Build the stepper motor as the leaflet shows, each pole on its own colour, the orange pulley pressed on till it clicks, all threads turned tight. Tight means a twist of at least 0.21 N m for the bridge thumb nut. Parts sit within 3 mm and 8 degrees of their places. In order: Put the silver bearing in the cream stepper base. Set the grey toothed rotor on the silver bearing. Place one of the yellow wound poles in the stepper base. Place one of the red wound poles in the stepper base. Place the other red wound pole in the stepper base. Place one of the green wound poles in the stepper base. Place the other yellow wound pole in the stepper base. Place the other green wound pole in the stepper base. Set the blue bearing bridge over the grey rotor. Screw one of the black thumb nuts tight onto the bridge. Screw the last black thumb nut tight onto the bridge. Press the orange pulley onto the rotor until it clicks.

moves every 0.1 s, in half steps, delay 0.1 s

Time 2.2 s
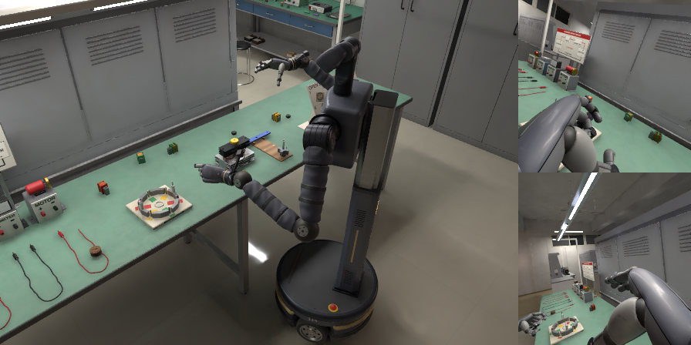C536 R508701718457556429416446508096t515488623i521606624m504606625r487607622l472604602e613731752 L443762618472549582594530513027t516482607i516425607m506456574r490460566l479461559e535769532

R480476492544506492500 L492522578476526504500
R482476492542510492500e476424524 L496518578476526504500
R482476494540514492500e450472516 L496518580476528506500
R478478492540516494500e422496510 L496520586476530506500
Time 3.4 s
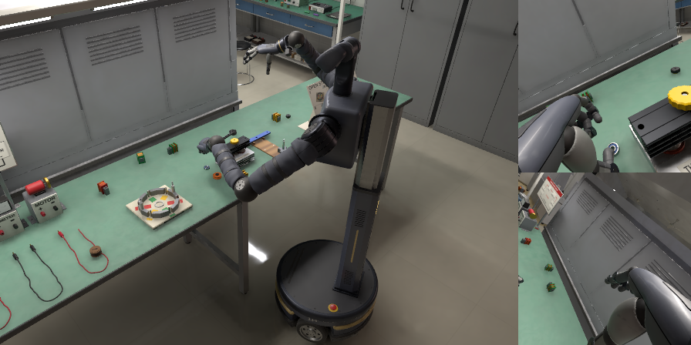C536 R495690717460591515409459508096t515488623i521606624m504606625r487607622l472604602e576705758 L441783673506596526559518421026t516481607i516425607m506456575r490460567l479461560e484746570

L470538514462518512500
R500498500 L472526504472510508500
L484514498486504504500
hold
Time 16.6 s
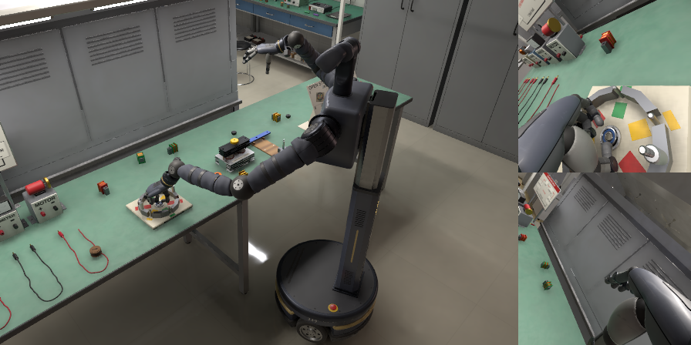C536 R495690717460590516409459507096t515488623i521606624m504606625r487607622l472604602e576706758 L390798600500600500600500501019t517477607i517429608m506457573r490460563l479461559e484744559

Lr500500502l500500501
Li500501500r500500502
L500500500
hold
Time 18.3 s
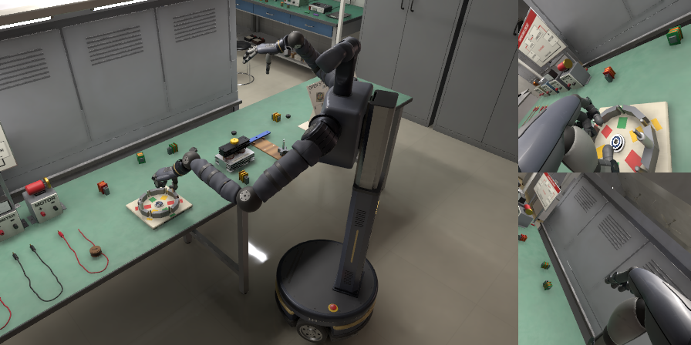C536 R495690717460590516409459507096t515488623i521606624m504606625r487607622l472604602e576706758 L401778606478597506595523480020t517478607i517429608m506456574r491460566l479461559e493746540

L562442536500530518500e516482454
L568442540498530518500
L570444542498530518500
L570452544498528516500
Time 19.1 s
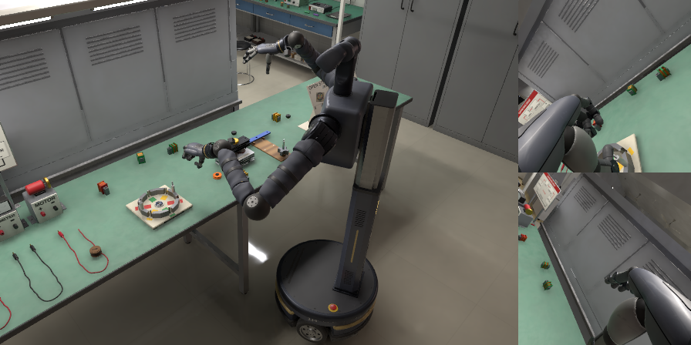C536 R495690717460590516409459507096t515488623i521606624m504606625r487607622l472604602e576706758 L428758623458589517571544445020t517478607i517429608m506456574r491460566l479461559e498743529

L508500506
hold
hold
Lt500500501i500499502
Lt500505508i498492510
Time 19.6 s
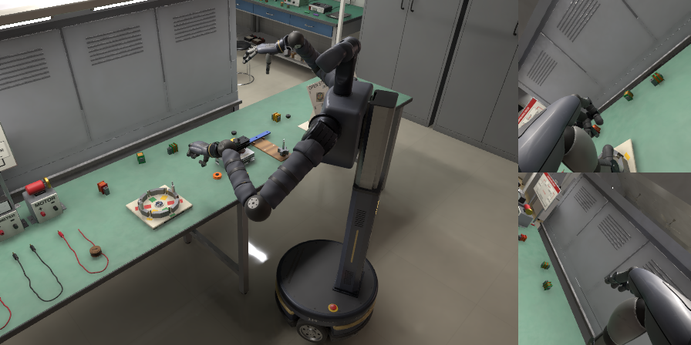C536 R495690717460590516409459507096t515488623i521606624m504606625r487607622l472604602e576706758 L430758624457588518569545444020t517478607i517429609m506456574r491460566l479461559e498744529

Lt502517516i498479516
Lt499528515i499473513
Lt500527507i500480505
Lt498516501i501489499
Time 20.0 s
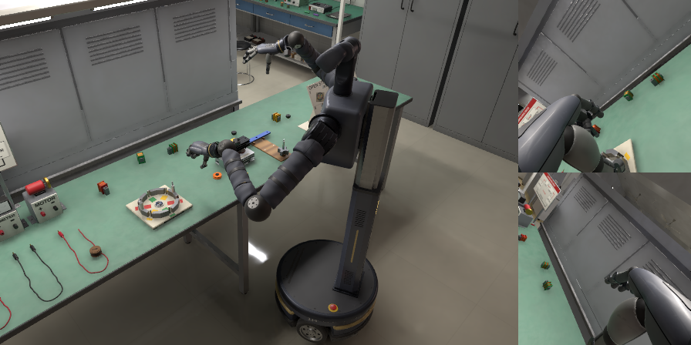C536 R495690717460590516409459507096t515488623i521606624m504606625r487607622l472604602e576706758 L430758624457588518569545444057t517501624i515401625m506456574r491460566l479461559e498743529

Lt498507499
Li500497499
hold
L506494510t500491501i500509501
L518486528t500486501i500511501
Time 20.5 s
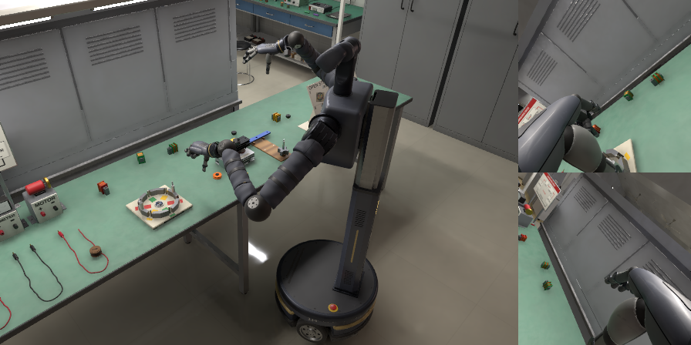C536 R495690717460590516409459507096t515488623i521606624m504606625r487607622l472604602e576706758 L431758625457588518569545444067t515509624i515398625m506456574r491460566l479461559e498744529

L532480550498504498500t500486501i500513501
L548478568498512494500t500489500i500513500
L560482576500516492500t500488500i500513500
L568490578504518496500t500493500i500506500e484514548
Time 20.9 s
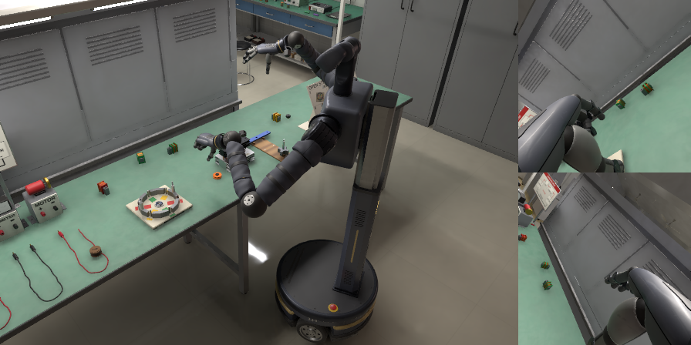C536 R495690717460590516409459507096t515488623i521606624m504606625r487607622l472604602e576706758 L441754639462590520567542439040t515492625i515416625m506456574r491460566l479461559e493747539

L572498578506518498500t500489499i500510500m500500499r500500499l500500499e492520546
L576504576506518500500t500499500i500503500m500501500r500500501l500499500e500528546
L576510574506518500500t500498500i500502500e504530548
L578514572504518496500t500488498i501513498m500500499r499500500l500500499
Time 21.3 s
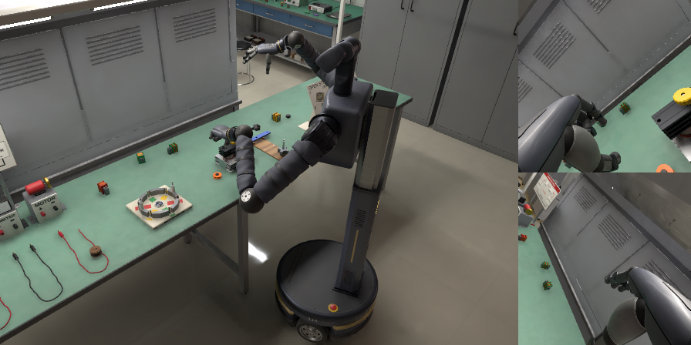C536 R495690717460590516409459507096t515488623i521606624m504606625r487607622l472604602e576706758 L457754656465589529558545432031t515486624i515422625m507457574r491460566l478461559e493752550

L578518570502518494500t500499500i500501500m500499500r499500500l501500500
L580520568502518494500i500497500
L580522566502518494500m500500501l500500501
L580524564502518494500t500502500
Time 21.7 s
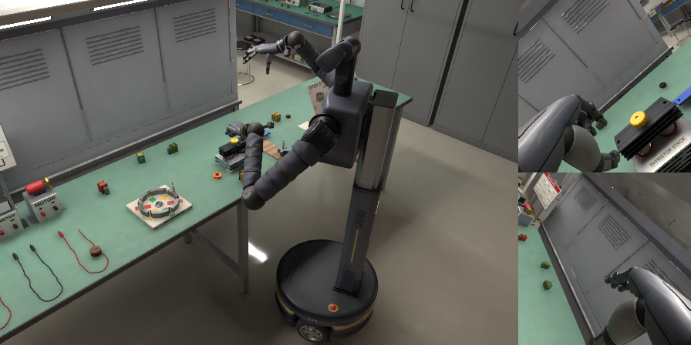C536 R495690717460590516409459507096t515488623i521606624m504606625r487607622l472604602e576706758 L475759671474590535550543425029t515484624i515423625m506456574r490460566l479461559e495758562

L582526562502518490500e512520550
L582528560500518488500
L576526556494518484500
L570526552488518476500
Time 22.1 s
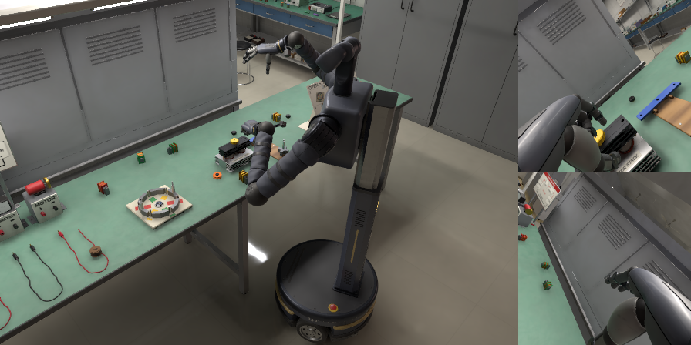C536 R495690717460590516409459507096t515488623i521606624m504606625r487607622l472604602e576706758 L494765684487592536543538418030t515484624i515423625m507456574r490460566l478461560e498762574

L562522546484518470500
L554520538484516468500
L550520534484516470500
L548520530484514470500
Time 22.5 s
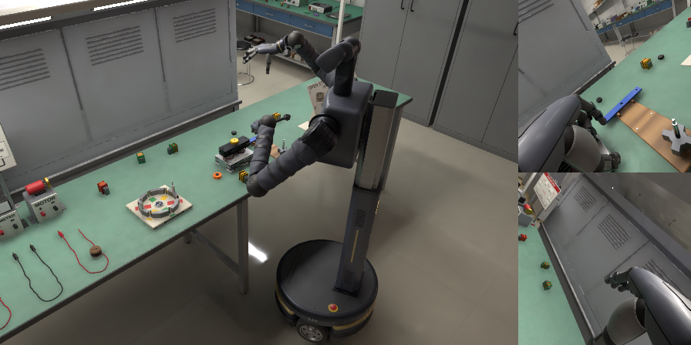C536 R495690717460590516409459507096t515488623i521606624m504606625r487607622l472604602e576706758 L507770693512596524538518409030t515484624i515423625m507456574r490460566l478461560e498761586

L544518526486512468500
L538516524488512470500
L538516522490510478500
L542516518
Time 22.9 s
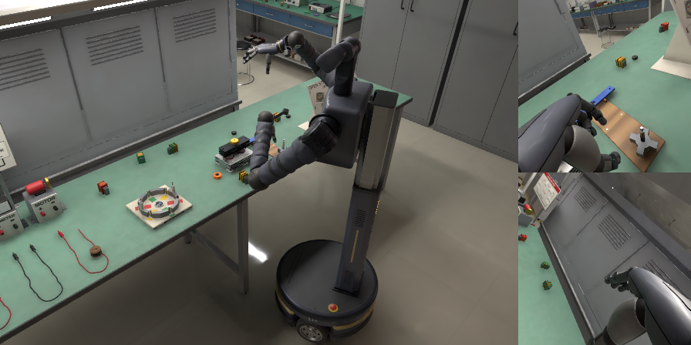C536 R495690717460590516409459507096t515488623i521606624m504606625r487607622l472604602e576706758 L516774698533594514533502406030t515484624i515423625m507456574r490460566l478461560e500760593

L536512512
L518504506500500498500
hold
hold
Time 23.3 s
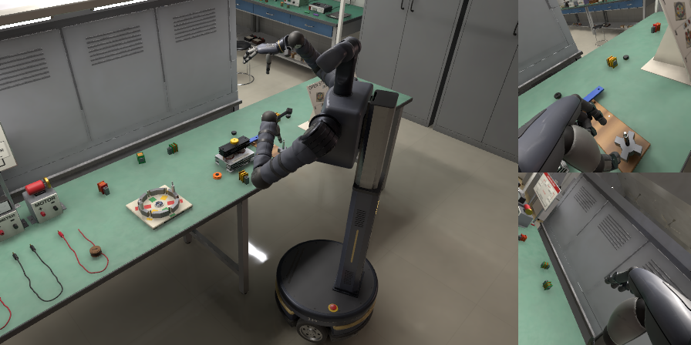C536 R495690717460590516409459507096t515488623i521606624m504606625r487607622l472604602e576706758 L523775700536593512532500405030t515484624i515423625m507456574r490460566l478461560e502762597

hold
hold
L510534504500498502500
L522566508
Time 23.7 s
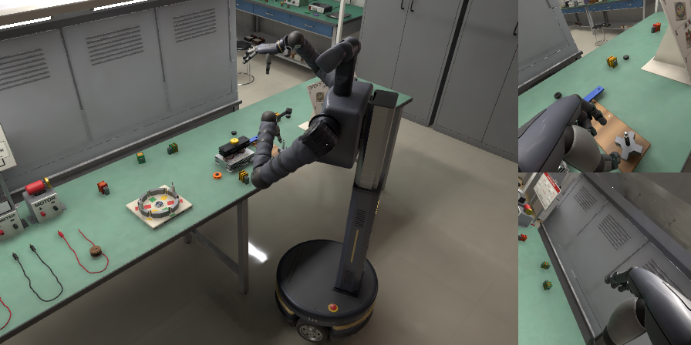C536 R495690717460590516409459507096t515488623i521606624m504606625r487607622l472604602e576706758 L523778700535593512532500405030t515484624i515423625m507456574r490460566l478461560e503763597

L524568508
L518554506
L516542506
L514534504
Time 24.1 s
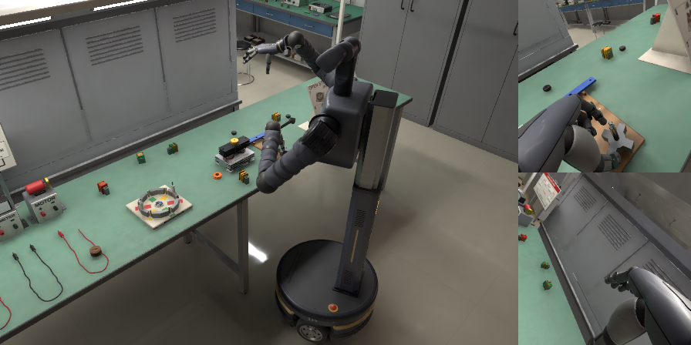C536 R495690717460590516409459507096t515488623i521606624m504606625r487607622l472604602e576706758 L527790702535593512532500405030t515484624i515423625m507456574r490460566l478461560e508766595

L510524504
L506516502
L502508500
hold
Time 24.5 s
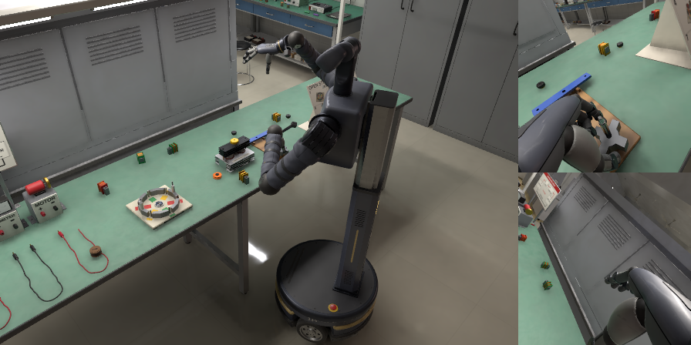C536 R495690717460590516409459507096t515488623i521606624m504606625r487607622l472604602e576706758 L529795702535593512532500405030t515484624i515423625m507456574r490460566l478461560e511768595

L500500500
hold
Lt500495500i500503500
Li500504500
L500500500t500495500i500504500
Lt500496500i500504500
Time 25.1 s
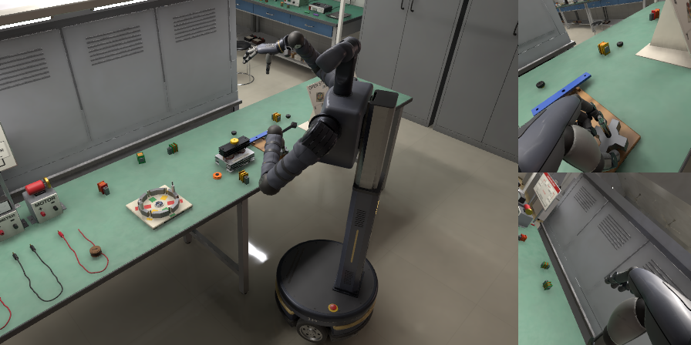C536 R495690717460590516409459507096t515488623i521606624m504606625r487607622l472604602e576706758 L529795702535593512532500405024t515480624i515426625m507456574r490460566l478461560e511768595

Lt500496500i500504500
Lt500496500i500504500
Lt500501500i500504500
Li500504500
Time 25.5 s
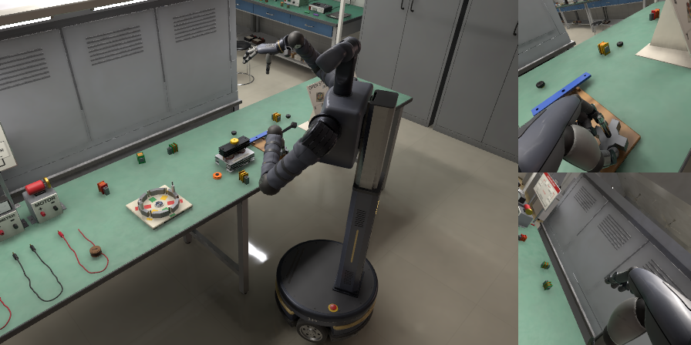C536 R495690717460590516409459507096t515488623i521606624m504606625r487607622l472604602e576706758 L529795702535593512532500405019t515477624i515430625m507456574r490460566l478461560e511768595

Lt500494499i500504499
Lt501483496i502514496m500500497r500500497l501500498
Lt501479495i502517495
Lt502481495i502517495m500500497r500500497l501499497
L500498500t502480495i502519495m500500497r500500497
